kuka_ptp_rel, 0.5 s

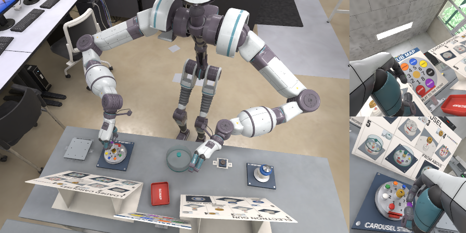R joints 76 58 -75 115 34 -66 65, 694 -237 59, 5 -1 -100, 100 0 5, 3, tips 24 41 133, 28 72 136, 9 55 79. L joints 41 64 -44 125 -28 -40 88, 701 250 173, 76 -13 -64, -63 12 -77, 14, tips 24 -34 133, 26 -83 136, 9 -54 93. Torso joints 512. Camera 1059 344 1104, -53 -26 -81, -42 91 -2

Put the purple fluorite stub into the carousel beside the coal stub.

R: PTP_REL {A1 -0.33, A2 -0.27, A3 0.02, A4 0.37, A5 -0.91, A6 -0.88, A7 1.06}
R: GRIP(0.0)
L: PTP_REL {A1 -0.11, A2 0.06, A3 0.05, A4 0.00, A5 -0.10, A6 0.05, A7 0.13}
L: GRIP(14.7)
